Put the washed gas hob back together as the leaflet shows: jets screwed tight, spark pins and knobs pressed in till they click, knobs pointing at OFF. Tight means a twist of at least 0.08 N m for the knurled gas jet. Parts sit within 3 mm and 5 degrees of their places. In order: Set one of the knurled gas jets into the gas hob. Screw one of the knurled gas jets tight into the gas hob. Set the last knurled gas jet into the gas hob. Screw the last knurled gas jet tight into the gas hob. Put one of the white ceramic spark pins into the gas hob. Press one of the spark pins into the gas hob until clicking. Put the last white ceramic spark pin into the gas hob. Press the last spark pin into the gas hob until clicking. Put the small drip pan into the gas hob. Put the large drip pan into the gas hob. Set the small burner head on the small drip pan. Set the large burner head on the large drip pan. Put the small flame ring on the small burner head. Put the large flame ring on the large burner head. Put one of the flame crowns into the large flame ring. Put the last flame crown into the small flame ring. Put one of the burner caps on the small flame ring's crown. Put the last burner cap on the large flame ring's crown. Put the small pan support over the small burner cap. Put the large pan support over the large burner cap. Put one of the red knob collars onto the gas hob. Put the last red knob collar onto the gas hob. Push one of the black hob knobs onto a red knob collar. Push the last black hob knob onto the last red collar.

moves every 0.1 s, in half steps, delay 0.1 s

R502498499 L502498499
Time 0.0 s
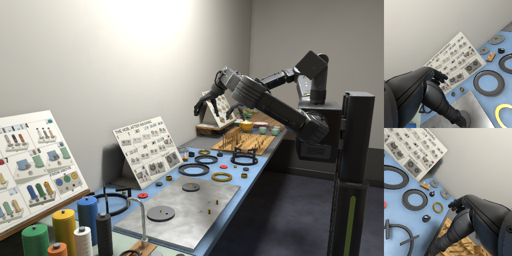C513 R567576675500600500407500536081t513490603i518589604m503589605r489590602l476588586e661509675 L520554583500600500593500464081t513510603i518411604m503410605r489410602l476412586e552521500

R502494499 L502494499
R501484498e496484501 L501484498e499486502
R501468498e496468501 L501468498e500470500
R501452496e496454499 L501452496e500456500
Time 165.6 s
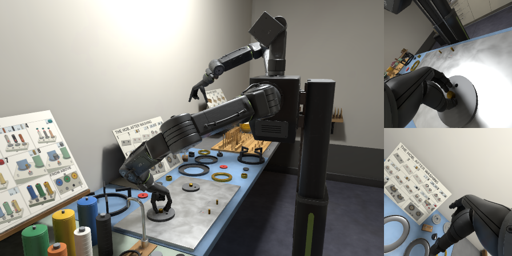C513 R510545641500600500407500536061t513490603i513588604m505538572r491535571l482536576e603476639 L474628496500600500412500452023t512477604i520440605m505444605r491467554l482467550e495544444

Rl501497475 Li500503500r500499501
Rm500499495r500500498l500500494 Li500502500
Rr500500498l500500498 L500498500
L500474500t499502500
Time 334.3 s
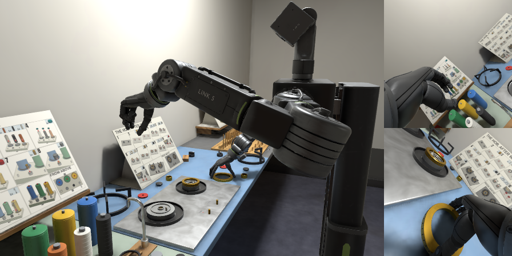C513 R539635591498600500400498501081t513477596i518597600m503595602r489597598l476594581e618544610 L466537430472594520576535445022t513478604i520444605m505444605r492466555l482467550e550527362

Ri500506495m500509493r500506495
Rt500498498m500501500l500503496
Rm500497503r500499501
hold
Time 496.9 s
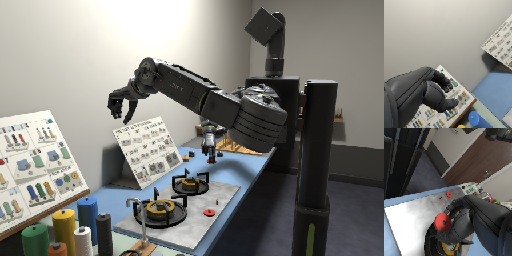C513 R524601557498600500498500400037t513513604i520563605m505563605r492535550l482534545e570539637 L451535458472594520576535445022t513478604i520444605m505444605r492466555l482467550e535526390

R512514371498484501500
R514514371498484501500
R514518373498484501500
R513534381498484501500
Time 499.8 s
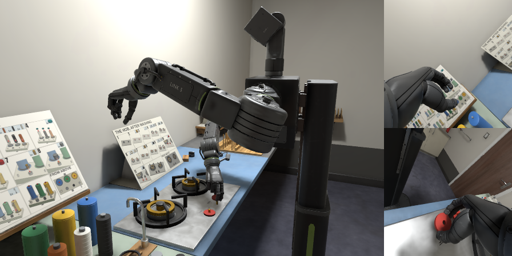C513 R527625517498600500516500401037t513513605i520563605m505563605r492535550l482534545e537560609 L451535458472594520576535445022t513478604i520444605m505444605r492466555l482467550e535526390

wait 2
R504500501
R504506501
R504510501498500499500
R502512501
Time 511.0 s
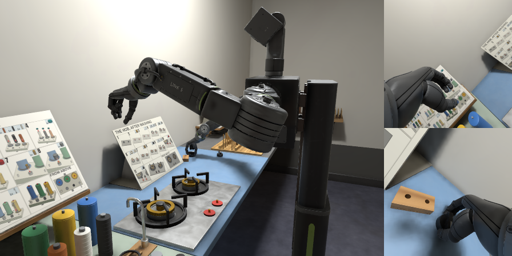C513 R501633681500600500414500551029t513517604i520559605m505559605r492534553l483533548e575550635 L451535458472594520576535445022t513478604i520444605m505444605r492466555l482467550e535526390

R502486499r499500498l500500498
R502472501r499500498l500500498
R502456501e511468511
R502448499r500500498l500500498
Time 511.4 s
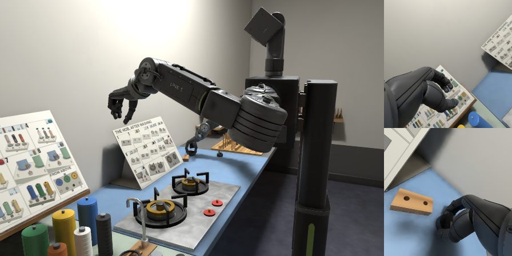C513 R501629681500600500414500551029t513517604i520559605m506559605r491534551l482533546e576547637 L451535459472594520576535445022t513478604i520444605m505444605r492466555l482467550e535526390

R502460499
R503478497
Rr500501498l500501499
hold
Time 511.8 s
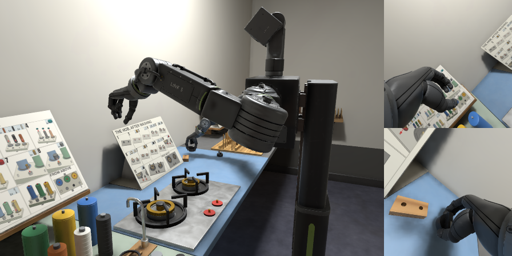C513 R501624681500600500414500551029t513517604i520559605m506559605r492534549l482533544e578543638 L451535458472594520576535445022t513478604i520444605m505444605r492466555l482467550e535526390

hold
R501468498
R502438492
R505410472
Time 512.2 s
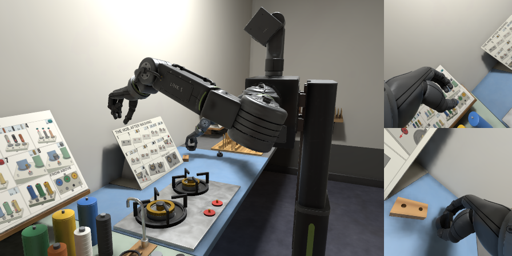C513 R501620681500600500414500551029t513517604i520559605m506559605r492534548l482534544e580541639 L451535459472594520576535445022t513478604i520444605m505444605r492466555l482467550e535526390

R508406448500498500500
R507426442500488500500
R506456446500476500500
R506478448498464499500
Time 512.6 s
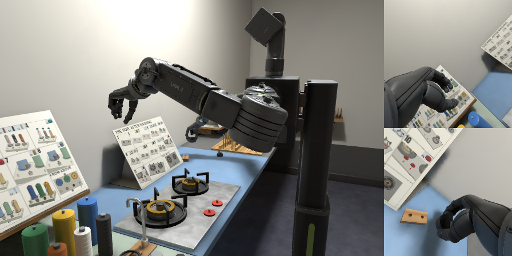C513 R502606672499600501411499546029t513517604i520559605m506559605r492534548l482534544e589535640 L451535458472594520576535445022t513478604i520444605m505444605r492466555l482467550e535526390

R507486444498458499500
R509488428498454499500
R511490414499452502500
R512490402498452501500
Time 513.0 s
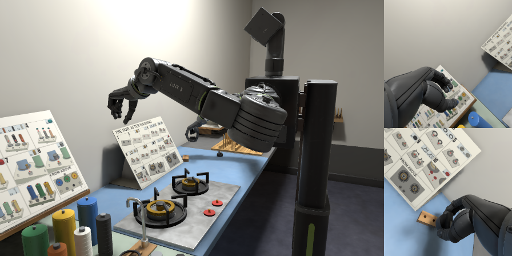C513 R503604662500600500403500525029t513517604i520559605m506559605r492534548l482534544e593534640 L451535459472594520576535445022t513478604i520444605m505444605r492466555l482467550e535526390

R513492398498452499500
R511492397498452499500
R511492397498452499500
R511492397498452499500
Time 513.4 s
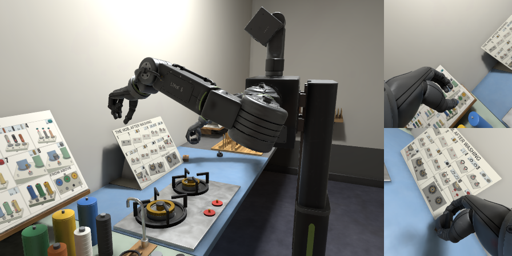C513 R505603642499600500400499492029t513517604i520559605m506559605r492534548l482534544e598533640 L451535458472594520576535445022t513478604i520444605m505444605r492466555l482467550e535526390

R511492397498454499500
R511492397498454501500e498496501
R513494398498452501500e489496501
R513494398498452499500
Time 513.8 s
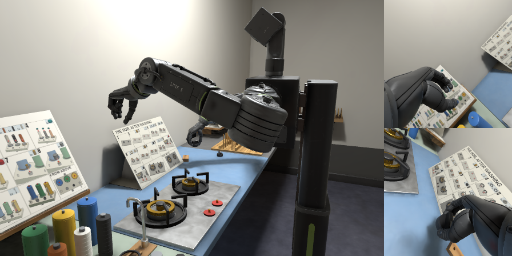C513 R506602627499600500405499468029t513517604i520559605m506559605r492534548l482534544e598533640 L451535458472594520576535445022t513478604i520444605m505444605r492466555l482467550e535526390

R513496398500452500500
R511496397498452499500
R512496395498452499500
R511496397498452499500
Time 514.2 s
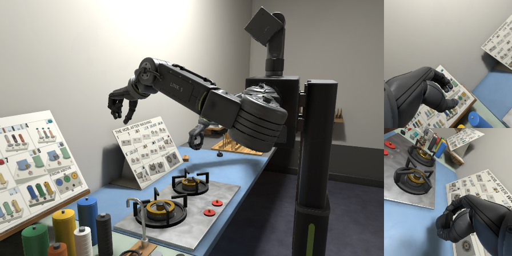C513 R508601607499600500421499439029t513517604i520559605m506559605r492534548l482534544e594533640 L451535458472594520576535445022t513478604i520444605m505444605r492466555l482467550e535526390

R511498397500454500500
R513498400500454500500
R513500400498454499500
R513500400498454499500e438510493
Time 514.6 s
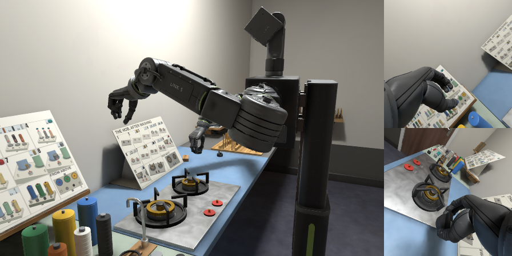C513 R510600588499600500442499419029t513517604i520559605m506559605r492534548l482534544e586536640 L451535458472594520576535445022t513478604i520444605m505444605r492466555l482467550e535526390

R513500400498454499500t503521494i498489497r500501499l500501499e432508492
R513500400498454501500
R513502400498454501500
R513502400498454499500
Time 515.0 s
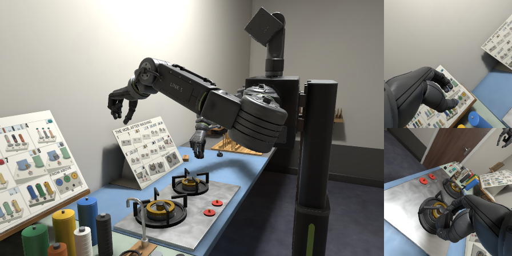C513 R512601570499600499467499406029t515517604i520559605m506559605r492535547l482535543e573538638 L451535458472594520576535445022t513478604i520444605m505444605r492466555l482467550e535526390

R513504400498454499500
R513504400500454500500t500521494r500501500
R513504400500454500500e406516456
R512506402498454501500e408514450
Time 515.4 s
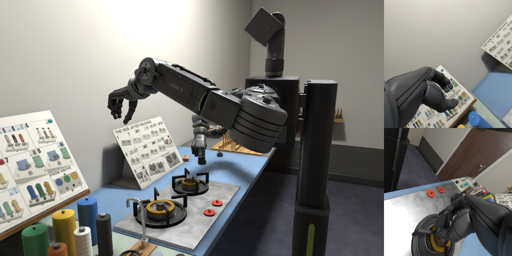C513 R514602552500600499495499400029t515517604i520559605m506559605r492536547l482535543e558541632 L451535458472594520576535445022t513478604i520444605m505444605r492466555l482467550e535526390

R512506402498454501500
R512506402498454501500
R513506400500454500500t499521494
R512506402500454500500
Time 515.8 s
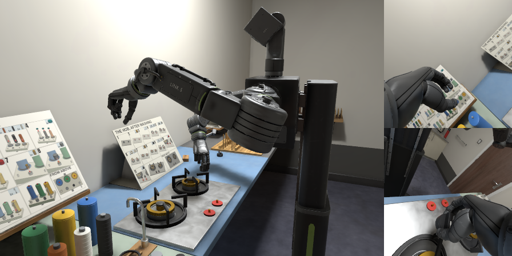C513 R515603534500600498524498403029t515517604i520559605m506559605r492536547l482535543e541544621 L451535458472594520576535445022t513478604i520444605m505444605r492466555l482467550e535526390

R512508402498454499500
R512508402498454501500
R514506402498454501500e434516399
R513506406499454502500
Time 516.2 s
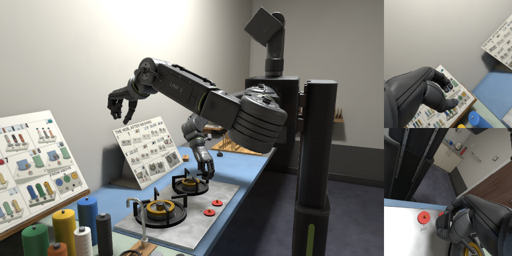C513 R517605519501600498548498412029t514517604i520559605m506559605r492536547l482535543e531548609 L451535458472594520576535445022t513478604i520444605m505444605r492466555l482467550e535526390

R513508412499456502500
R511520420498460501500
R511532430498466501500
R507550452
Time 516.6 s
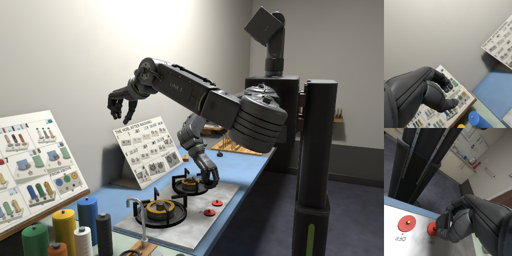C513 R518607503502600498570497428029t514517604i520559605m506559605r492536547l482535543e522551590 L451535458472594520576535445022t513478604i520444605m505444605r492466555l482467550e535526390

R505558472500490500500
R505544491
R502520499499500502500
R502504501
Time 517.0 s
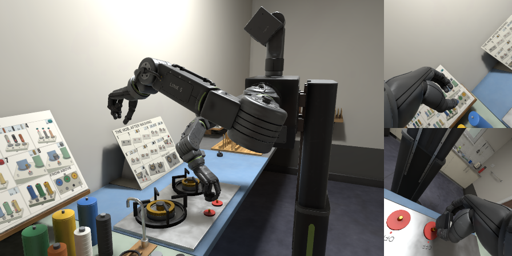C513 R519616498502600498574497433029t514517604i520559605m506559605r492536547l482535543e521557581 L451535458472594520576535445022t513478604i520444605m505444605r492466555l482467550e535526390

hold
hold
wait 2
R503498505
hold
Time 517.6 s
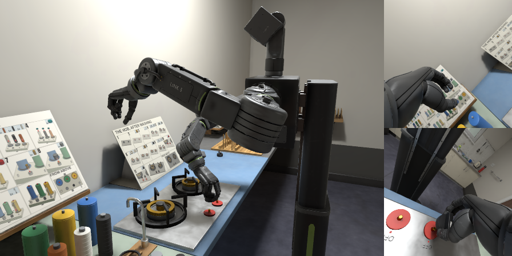C513 R519616498501600498574498433029t514517604i520559605m506559605r492536547l482535543e521557581 L451535458472594520576535445022t513478604i520444605m505444605r492466555l482467550e535526390

hold
hold
R502500501
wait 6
R502514501500498500500e498502491
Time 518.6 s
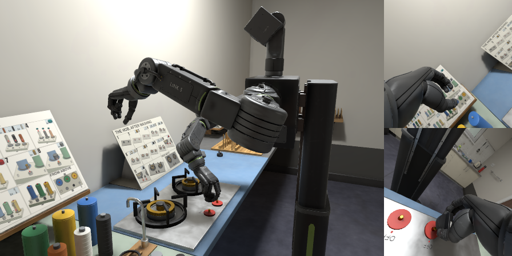C513 R519616498501600498574498433029t514517604i520559605m506559605r492536547l482535543e521557581 L451535458472594520576535445022t513478604i520444605m505444605r492466555l482467550e535526390

R500530500500496500500
R500540500e509528484
R500538500e518540488
R502526501
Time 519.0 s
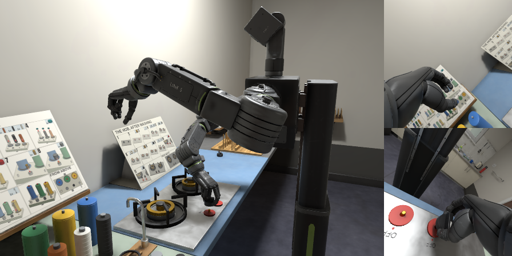C513 R519622498502600498575497434029t514517604i520559605m506559605r492536547l482535543e522559580 L451535458472594520576535445022t513478604i520444605m505444605r492466555l482467550e535526390

hold
R504502501500500500500
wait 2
R502500501
R501504502
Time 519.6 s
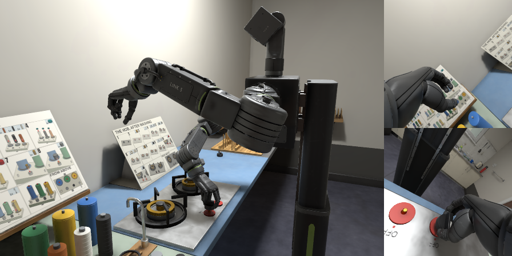C513 R519624498502600498575497434029t514517604i520559605m506559605r492536547l482535543e524563579 L451535458472594520576535445022t513478604i520444605m505444605r492466555l482467550e535526390

R501508502500498500500
R502510501
R502512501e508518494
R502512501t499521495e513524497
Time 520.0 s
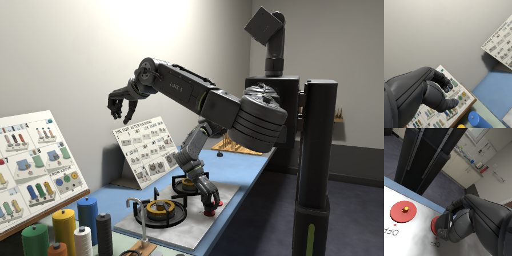C513 R519626498502600498576497435029t514517604i520559605m506559605r492536547l482535543e524564578 L451535458472594520576535445022t513478604i520444605m505444605r492466555l482467550e535526390

R501514502e515526498
R502514501
R502512501
R502508501
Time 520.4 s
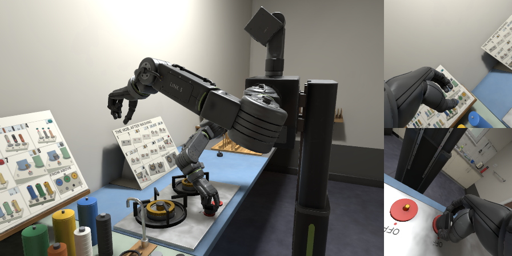C513 R519628498502600498576497435029t512517604i520559605m506559605r492536547l482535543e526568578 L451535458472594520576535445022t513478604i520444605m505444605r492466555l482467550e535526390

hold
hold
Rt502521495i499490498
hold
R502500501
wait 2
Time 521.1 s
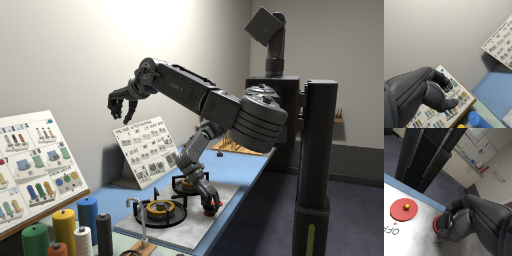C513 R519628498502600498576497435029t513517604i520558605m506559605r492536547l482535543e526568577 L451535458472594520576535445022t513478604i520444605m505444605r492466555l482467550e535526390

hold
R502498501
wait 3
R502500501m499489496
R501502502t501510498i499495499m500495498
R501504502t500499500i500501500m501500500
R501506502m500501500
Rt500498500i500501500m500501500
Rt500498500i500502500m500502500
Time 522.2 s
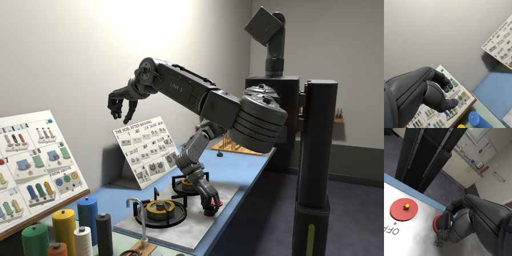C513 R519629498502600498576497435033t513515605i521560605m506561605r492536547l482535543e526568577 L451535458472594520576535445022t513478604i520444605m505444605r492466555l482467550e535526390

Rt500497500i500503500m500503500
Rt500495500i499508500m500508500r500500501l501498502
Rt500497500i499506500m499508500r500498505l500498505
Rr500499504l500499503
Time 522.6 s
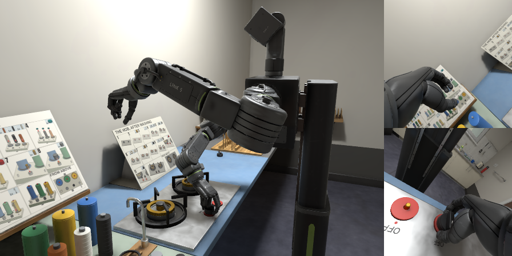C513 R518629498502600498576497435042t513512605i520566605m506566605r492536548l482534544e526568577 L451535458472594520576535445022t513478604i520444605m505444605r492466555l482467550e535526390

R502494501m500501500r500497504l500500502
R502470501m500498500r500498503l501500501
R501438502m500498500r500499503
R503406513l500500501e481454530
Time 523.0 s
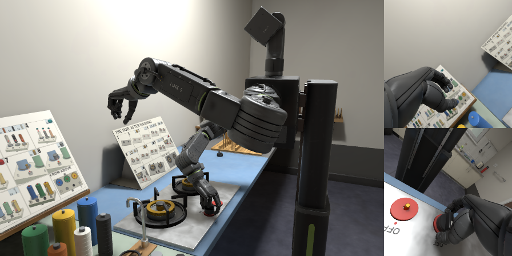C513 R519626498502600498576497435045t513511604i520568605m505568605r492533553l482533547e526567579 L451535458472594520576535445022t513478604i520444605m505444605r492466555l482467550e535526390

R503392528498502499500t500497500i500503500m500503500l500500501e473428545
R503406542500510500500r500501501l500500501e482430559
R502434552500520500500i500503500l500500501e500450568
R503462557501532498500l500500501e519474576
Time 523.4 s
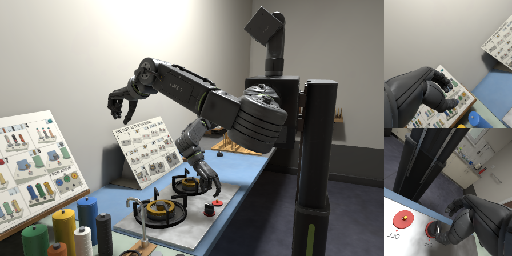C513 R519609503501600498573497432049t513509604i520570605m505570605r492534555l482533548e523555588 L451535458472594520576535445022t513478604i520444605m505444605r492466555l482467550e535526390

R502478561501540498500r500500501l500500502
R502486569501544498500
R503490582500546500500
R503492590500546500500
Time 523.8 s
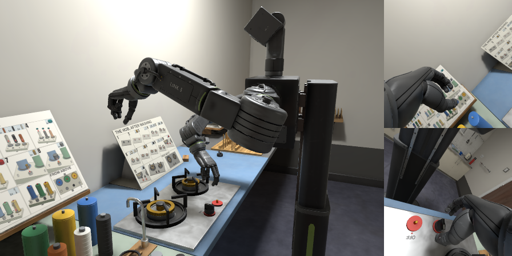C513 R518605514501600498555497416050t513508604i520571605m505571605r492534556l482533550e530553604 L451535458472594520576535445022t513478604i520444605m505444605r492466555l482467550e535526390

R503492594501546498500
R503494594501546498500
R504494592501546498500e579476582
R502494592500546500500
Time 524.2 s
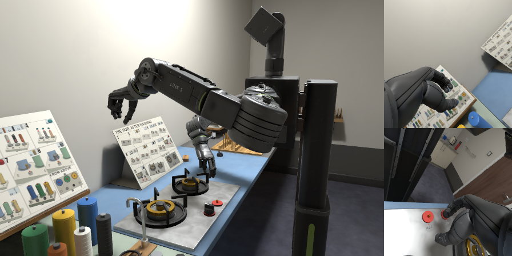C513 R519604531501600497528497404050t513508604i520571605m505571605r492534556l482533550e544550621 L451535458472594520576535445022t513478604i520444605m505444605r492466555l482467550e535526390

R502492592500546500500
R502492592500546500500
R504494592502546499500
R504494592502546499500
